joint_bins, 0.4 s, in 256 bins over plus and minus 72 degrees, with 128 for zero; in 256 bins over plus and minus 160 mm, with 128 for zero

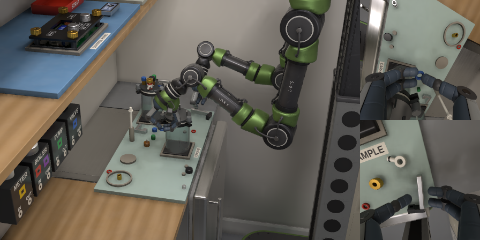R joints 8 -1 107 41 -100 103, 462 -205 50, 0 0 -100, -20 -98 0, 28, tips 0 -23 129, 12 22 130, -12 22 130. L joints -8 -1 123 -17 -76 -160, 523 198 158, 16 3 -99, 95 26 16, 5, tips 0 11 129, 12 -11 130, -12 -12 130. Torso joints 699. Base. Camera 124 1795 1117, 18 -85 -49, -98 -21 0

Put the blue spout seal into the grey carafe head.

128 128 128 128 128 128 57 128 128 128 128 128 128 128 128 128 106 129 142 115 109 135 4 128 128 128 128 128 128 128 128 128 128 128 128 128
